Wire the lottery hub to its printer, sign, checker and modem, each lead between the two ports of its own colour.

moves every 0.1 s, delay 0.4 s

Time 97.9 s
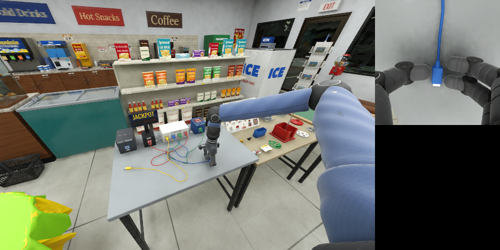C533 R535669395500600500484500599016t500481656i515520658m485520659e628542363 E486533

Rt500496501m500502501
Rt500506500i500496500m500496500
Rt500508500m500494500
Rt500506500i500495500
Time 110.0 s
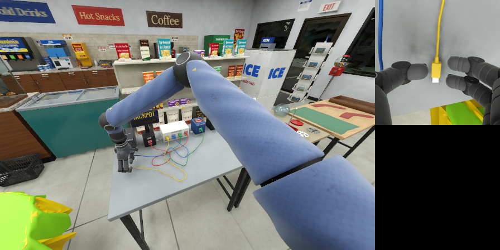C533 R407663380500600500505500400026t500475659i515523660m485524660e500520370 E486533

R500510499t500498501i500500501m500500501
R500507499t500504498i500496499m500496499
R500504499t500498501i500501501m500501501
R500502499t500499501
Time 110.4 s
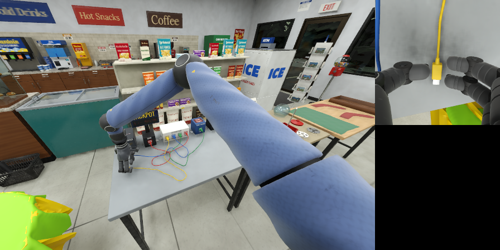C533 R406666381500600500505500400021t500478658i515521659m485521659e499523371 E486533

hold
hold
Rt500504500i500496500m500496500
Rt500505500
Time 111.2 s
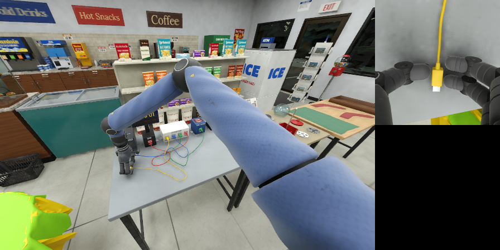C533 R407670381500600500505500400017t500480658i515519660m485519660e499525371 E486533

hold
Ri500495500
Ri500495500
hold
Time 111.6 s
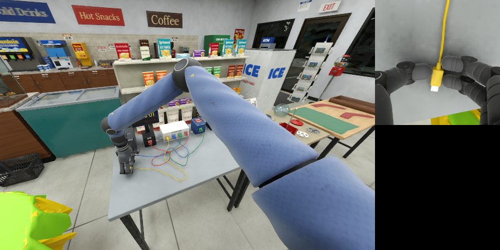C533 R407670381500600500505500400013t500481659i515514660m485518660e499525371 E486533

Rt500505498i500497499m500497499
Rt500513494i500492495m500490496
Rt500516492i500489493m500487494
Rt500517491i500487492m500486493
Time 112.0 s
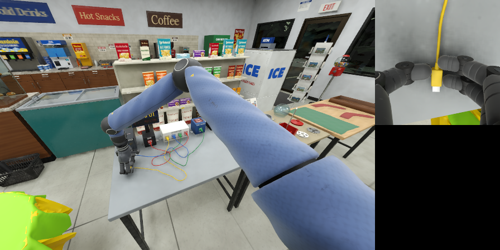C533 R407670381500600500505500400011t500480659i515508660m485519660e499525371 E486533

Rt500518489i500485490m500485492
Rt500519488i500484490m500485492
Rm500484492
Rt500520487i500483489
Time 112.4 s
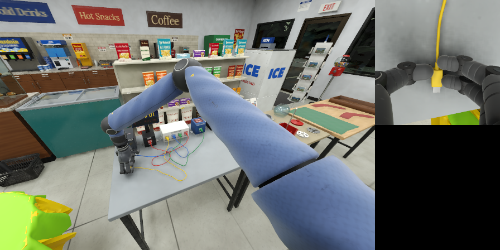C533 R407670381500600500505500400007t500483658i515509660m485517659e499525371 E486533

R499496499t500521487i500482489m500483491
R499490499e497494497
R500480499t500522486i500481488m500482491
R501471499m500481490
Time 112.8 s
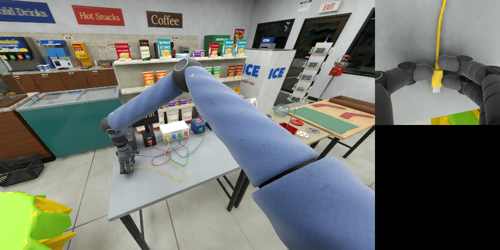C533 R407670381500600500505500400007t500483658i515509660m485516659e499525371 E486533

R505461501501502501500t500523485i500480487
R513456504502503502500t500523484i500479486m500480489
R529462511505505505500t500524483i500478485m500479488e543473506
R544475518507507507500t500525482i500477485m500478488e559479511
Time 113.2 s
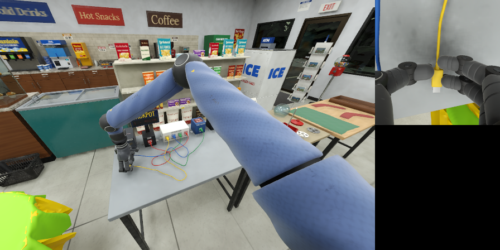C533 R407662381500600500505500400007t500484658i515509661m485516660e501519370 E486533

R553486522507509508500e568488513
R556495523508510508500e569496512
R555500522509510508500e567501510
R554500521509510508500e564502506
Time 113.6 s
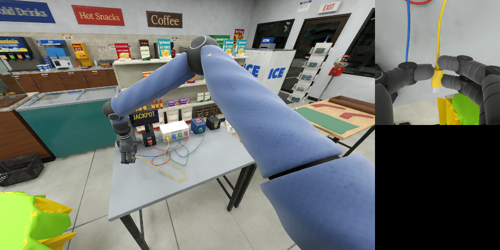C533 R416648385495600506499506400006t500484658i515509661m485516660e512509371 E486533

R553499521509511507500e562503503
R555499522509512507500e561505501
R555499523508512506500e559506499
R554499523507512505500e556507496
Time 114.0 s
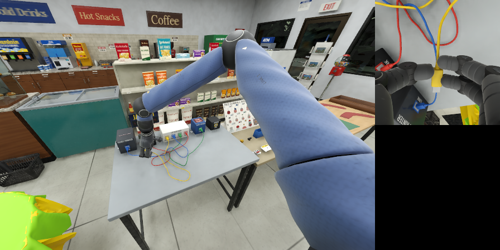C533 R442646397483596522481519404006t500484659i515509661m485516660e548505376 E486533

R554500522506512504500e553508494
R553499522504512504500e550508492
R554499523503513503500e548507491
R555499524501513502500e547507489
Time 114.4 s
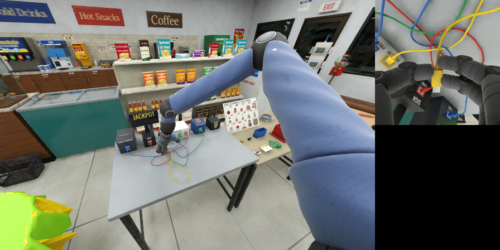C533 R463646406479591535464526410006t500484659i515509661m485516660e567506376 E486533

R553499523499512501500e543506488
R554498524498513500500e540508488
R553498524496513500500e544521489
R552498524494513500500e552542490
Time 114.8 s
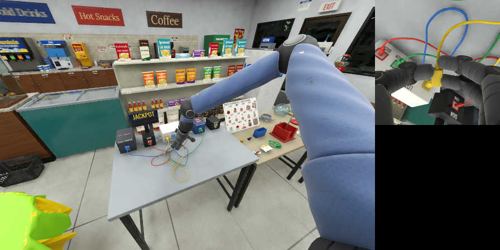C533 R489646418482588544445528421006t500484659i515509661m485516660e594509371 E486533

R554499524492513499500e549548490
R555499525491512499500
R552498525490512499500
R552496525488512499500
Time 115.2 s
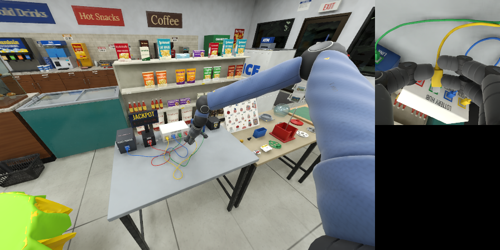C533 R513646429489591541430522432006t500484659i515509661m485516660e615518366 E486533

R552497525487511499500e507502496
R553498526487511500500e502502499
R553498525487511500500e497504503
R553499526487510499500e489504508
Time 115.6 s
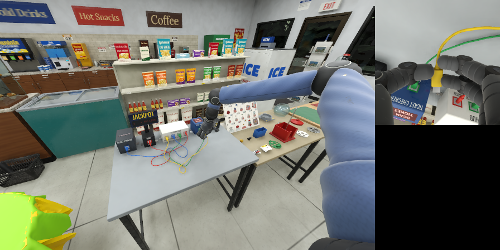C533 R533646439495595529420514441006t500484659i515509661m485516660e624526362 E486533

R549502531488509499500
R540508535489508500500
R521518538493506500500
R500524539497504499500
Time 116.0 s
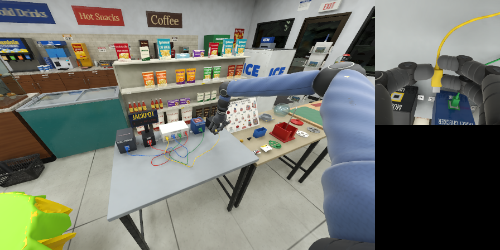C533 R558646450497599510412502453006t500484659i515509661m485516660e627527361 E486533

R489522534
R487514527
R490506519
R493501511
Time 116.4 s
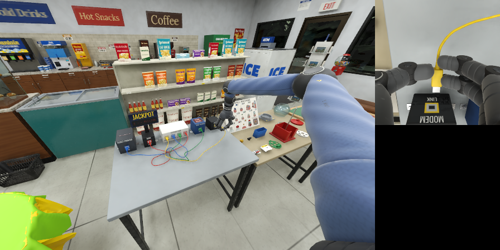C533 R571654467496600495407494464006t500484659i515509661m485516660e609535372 E486533

R496499504
hold
R499499499
hold
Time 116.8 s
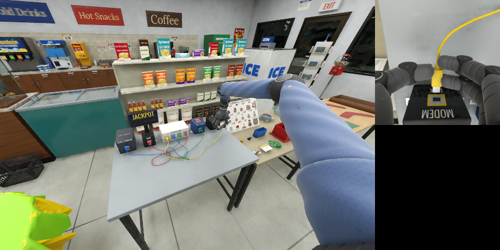C533 R568658476497600495407495464006t500484659i515509661m485516660e599539377 E486533

hold
hold
R498499501500499500500
R497500504
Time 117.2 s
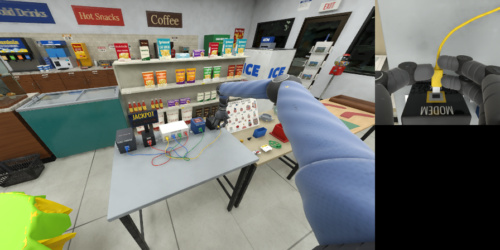C533 R567658477497600496407496464006t500484659i515509661m485516660e596540378 E486533

R497500505
R497499504
R497498503501500500500
R497497503
R497497504
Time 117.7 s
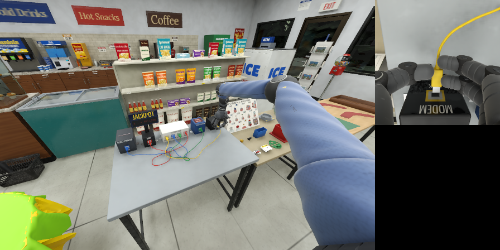C533 R566659479497600495407496463006t500484659i515509661m485516660e593541379 E486533

R496498505
R496497507
R496497507
R496497509
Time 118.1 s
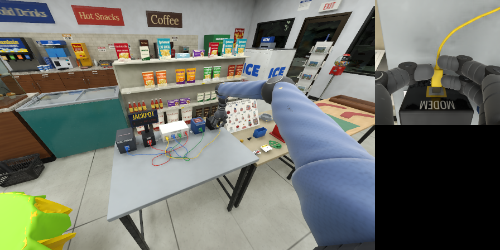C533 R566659481497600496407496463006t500484659i515509661m485516660e592542379 E486533

R495497510
hold
hold
R498498503e491502502
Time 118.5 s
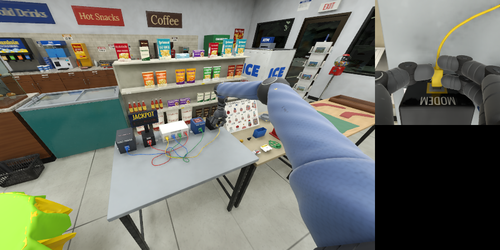C533 R565659483497600496407496463006t500484659i515509661m485516660e588543381 E486533

R499499500
R499499499
hold
hold
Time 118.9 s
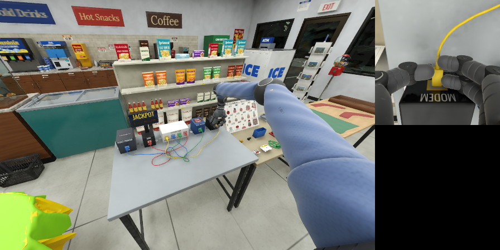C533 R565659485497600496407496463006t500484659i515509661m485516660e585544383 E486533

R498498498
R499498496
hold
hold
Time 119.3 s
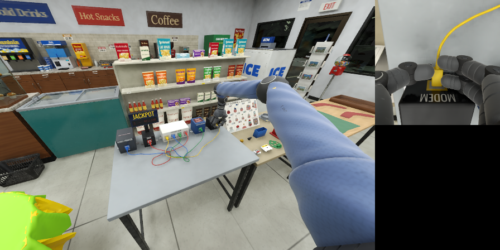C533 R565658483497600496407496463006t500484659i515509661m485516660e587541381 E486533

R499498497
R499498498t500519487i500485489m500484491
Rt500504497i500501496m500497497
R499498497t500492501i500513499m500506500
